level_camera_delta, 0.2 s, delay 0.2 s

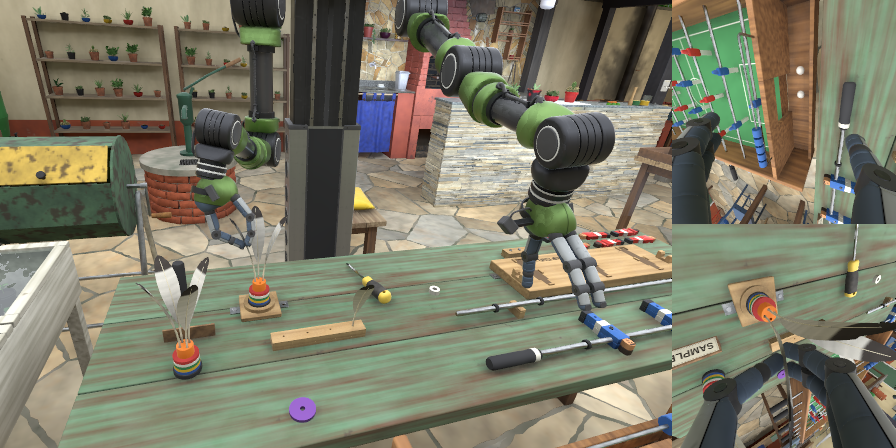R -174 391 728, 51 84 -20, 85 -46 27, 0, tips 0 -8 145, 12 5 147, -12 7 146. L 372 334 517, 19 91 -38, -10 40 91, 126, tips 0 75 145, 12 -74 147, -12 -74 147. Base. Camera 571, 2 42 91, 100 -6 0

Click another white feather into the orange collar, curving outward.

R498500512500548500500t500512495i500489495m500490495 L500500500 B500500500
